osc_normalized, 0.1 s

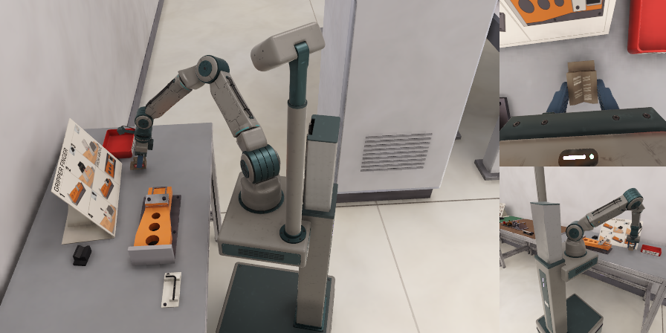R 613 -182 54, 25 7 -97, 31 -95 1, 43. Base. Camera -200 1219 1356, 18 -73 -66, -98 -21 -4

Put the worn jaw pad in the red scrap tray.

[0.053, -0.045, 0.060, 0.004, 0.015, -0.151, 0.39, 0.000, 0.000, 0.000]
